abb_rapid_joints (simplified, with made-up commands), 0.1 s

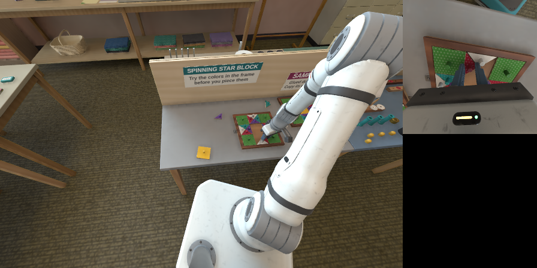R joints 10 36 125 14 16 -60, 493 -61 29, 7 6 -100, -59 81 0, 22. Torso joints 539. Base. Camera -9 168 736, 52 14 -84, 25 -97 0
MoveAbsJ [10.0,36.4,124.6,14.2,16.1,-59.8], v10, fine, tool0;
g_MoveTo 21.9;
Set_torso [539.1];
Set_base [0.0,0.0,0.0];

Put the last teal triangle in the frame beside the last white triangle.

MoveAbsJ [10.0,35.9,124.7,13.9,16.6,-59.4], v20, fine, tool0;
